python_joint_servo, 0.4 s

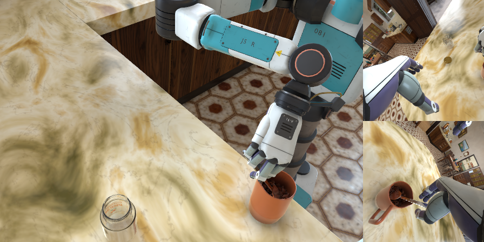R joints 92 14 -86 118 52 -92 64, 431 91 147, 13 -22 -97, 84 55 -1, 27, tips 15 25 123, 23 67 123, 7 67 123, -8 31 78, -18 32 70. L joints 84 66 -53 100 90 -83 3, 526 312 285, 0 0 -100, -87 50 0, 93, tips 15 10 122, 21 -103 119, 4 -105 123, -13 -106 119, -28 -102 98. Torso joints 426. Camera 810 234 658, -48 -48 -73, -75 65 6
right.servo_j([1.601, 0.248, -1.507, 2.068, 0.905, -1.614, 1.114])
right.gripper.move(0.027)
right.move_thumb(0.015, 0.025, 0.123)
right.move_index(0.023, 0.067, 0.123)
right.move_middle(0.007, 0.067, 0.123)
right.move_ring(-0.008, 0.031, 0.078)
right.move_little(-0.018, 0.032, 0.070)
left.servo_j([1.475, 1.155, -0.916, 1.741, 1.569, -1.451, 0.048])
left.gripper.move(0.093)
left.move_thumb(0.015, 0.010, 0.122)
left.move_index(0.021, -0.103, 0.119)
left.move_middle(0.004, -0.105, 0.123)
left.move_ring(-0.013, -0.106, 0.119)
left.move_little(-0.028, -0.102, 0.098)
torso.move(0.426)

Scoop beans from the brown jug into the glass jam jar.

right.servo_j([1.587, 0.269, -1.509, 2.082, 0.887, -1.589, 1.111])
right.gripper.move(0.024)
right.move_thumb(0.015, 0.028, 0.123)
right.move_index(0.024, 0.067, 0.123)
right.move_ring(-0.008, 0.031, 0.077)
right.move_little(-0.018, 0.032, 0.071)
